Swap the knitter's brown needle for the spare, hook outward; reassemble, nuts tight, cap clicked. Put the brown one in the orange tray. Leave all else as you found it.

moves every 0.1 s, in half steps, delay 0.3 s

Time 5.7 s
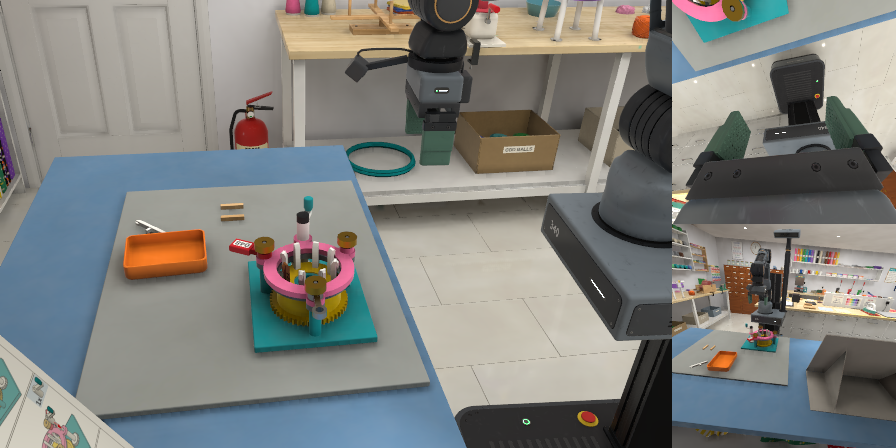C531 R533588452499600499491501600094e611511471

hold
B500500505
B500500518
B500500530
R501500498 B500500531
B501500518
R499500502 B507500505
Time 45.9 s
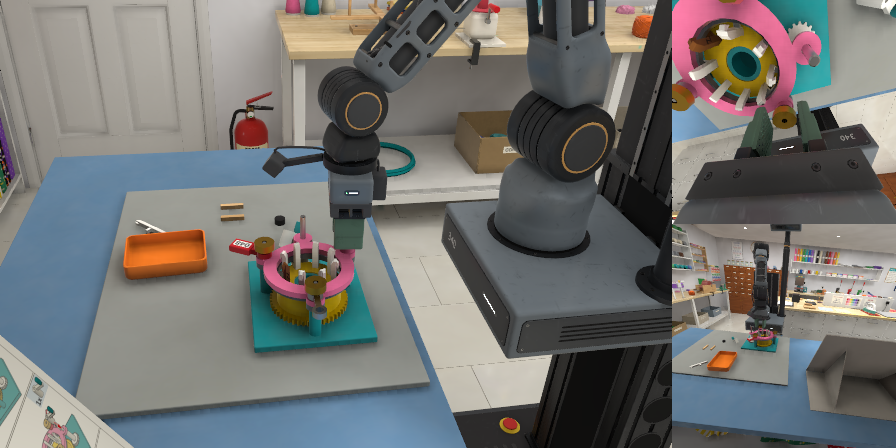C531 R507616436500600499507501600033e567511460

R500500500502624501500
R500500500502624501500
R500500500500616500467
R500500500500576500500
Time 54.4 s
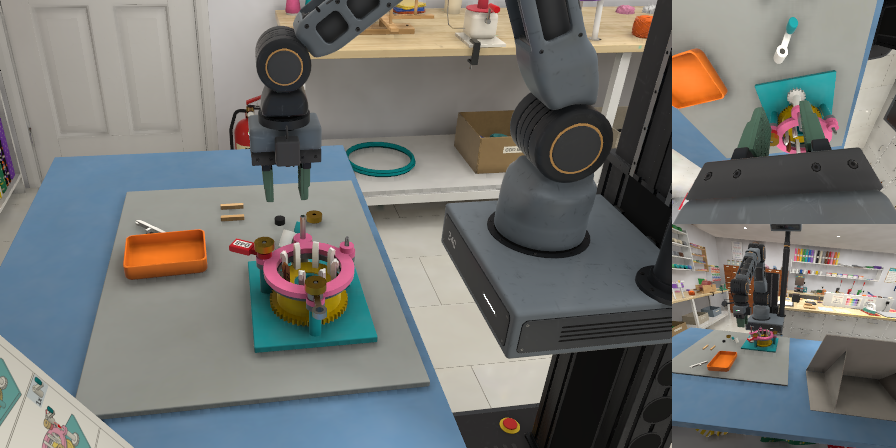C531 R484608450500600500600500499038e555515461

R483504444499590502500
R486516455500576500500
R490526467500556500500
R496524482500530500500
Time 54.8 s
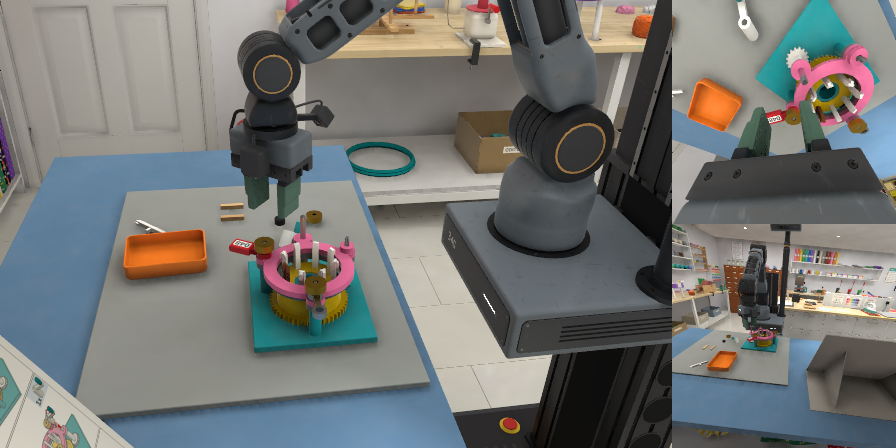C531 R480607438500600500578500437038e551517457

R500514494
R500506500
hold
hold
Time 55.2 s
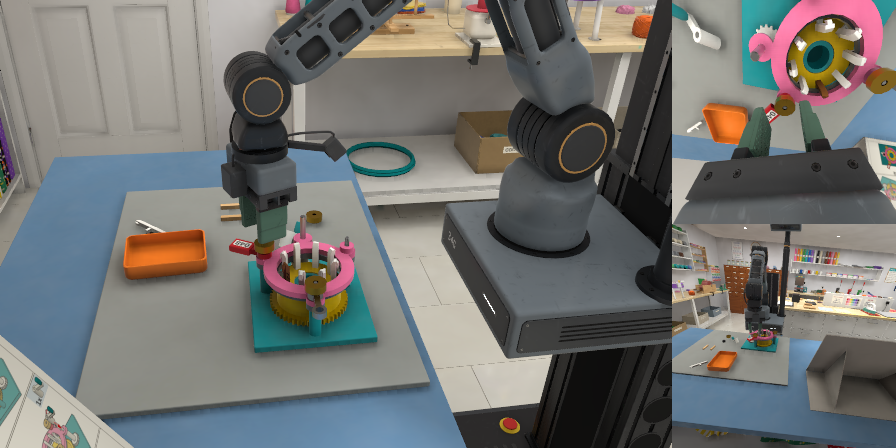C531 R478611432500600500552500415038e548519455

hold
R502508501
R502516501
R500520500
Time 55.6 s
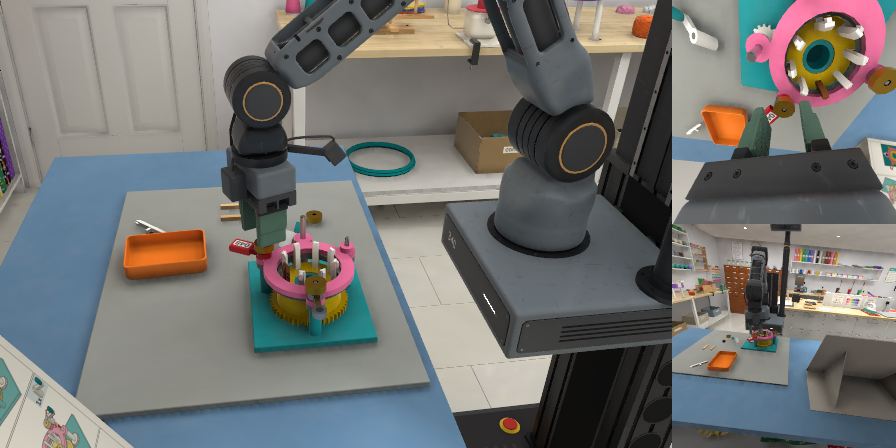C531 R478612432500600500552500415038e547519455

R500516500
R500510500
hold
hold
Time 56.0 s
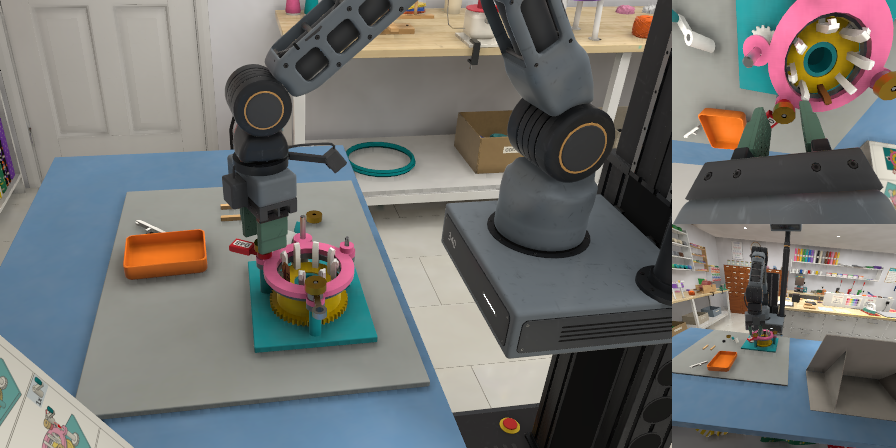C531 R478615432500600500552500415038e546520454

R500500500499500502462
hold
hold
hold
